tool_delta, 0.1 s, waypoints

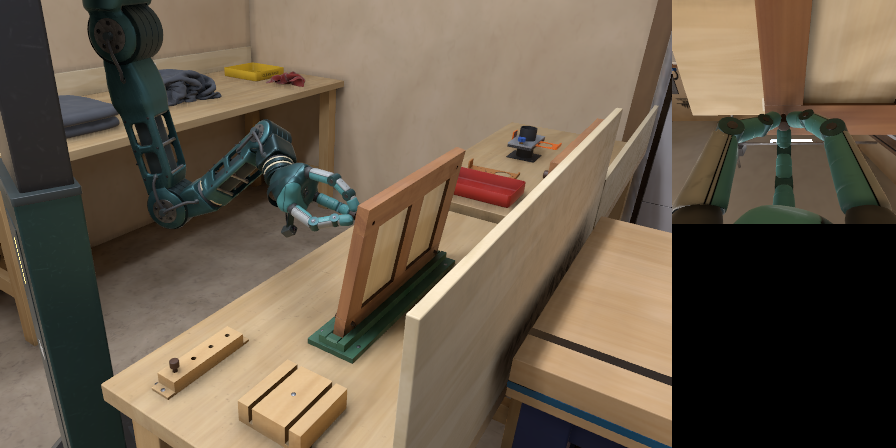R 36 380 850, 82 14 -55, 54 -50 68, 9, tips 0 -13 152, 11 6 152, -11 6 152. Base. Camera 1422, 1 43 90, 100 -3 0

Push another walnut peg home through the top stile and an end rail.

R502500509500500500519t500528481i467481471m535480469 B500500500
